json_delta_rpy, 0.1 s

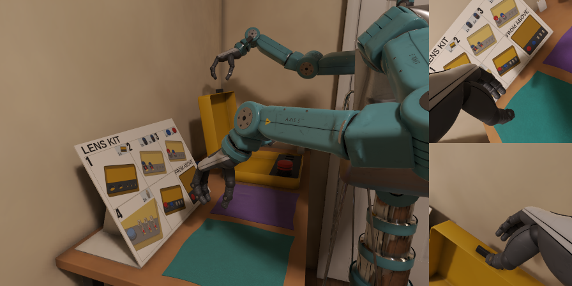R 687 -104 412, -3 35 -93, 92 37 11, 40, tips 15 19 124, 21 75 126, 4 74 126. L 339 423 132, 0 0 -100, -100 -5 0, 34, tips 15 -22 125, 21 -72 125, 4 -72 125. Base. Camera 12 880 407, 57 -79 -24, -81 -59 0

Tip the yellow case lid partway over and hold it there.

{"base": {"forward": 5.9, "left": 17.8, "turn_left": -1.9}}
